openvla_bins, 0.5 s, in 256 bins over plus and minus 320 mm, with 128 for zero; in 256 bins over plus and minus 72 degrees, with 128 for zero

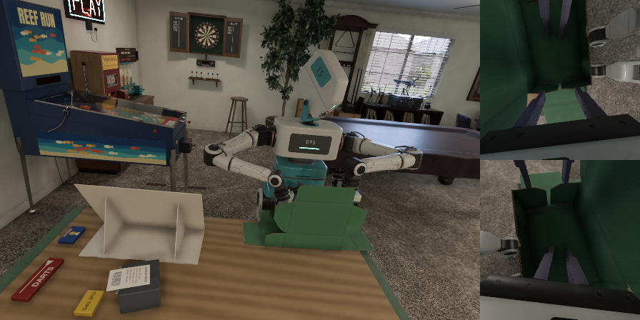R 255 309 1149, 40 90 18, -34 33 -88, 30. L 425 264 1128, -9 92 37, -3 -38 93, 75. Base. Camera 1548, 9 -92 -38

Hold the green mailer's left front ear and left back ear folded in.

127 120 125 128 128 128 0 128 129 128 128 128 128 128 128 128 128
